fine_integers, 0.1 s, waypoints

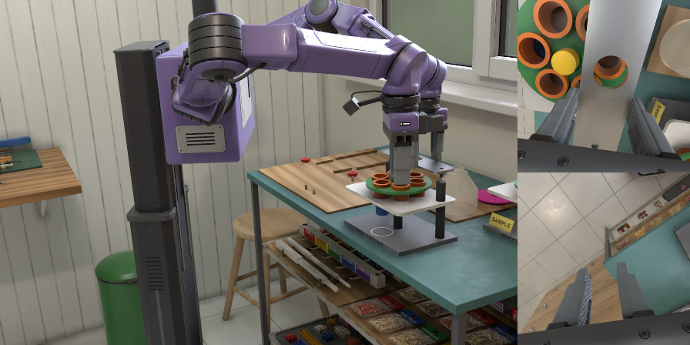R 455 -355 266, 0 0 -100, -6 100 0, 32. L 552 -19 191, 0 0 -100, 87 49 0, 57. Base. Camera 324 -1486 634, -11 95 -30, 99 10 -7
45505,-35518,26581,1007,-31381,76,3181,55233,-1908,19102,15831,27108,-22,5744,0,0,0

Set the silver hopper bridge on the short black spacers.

45543,-35477,26595,982,-31450,50,3181,55153,-1908,17412,15827,27085,3,4741,0,-1,-1
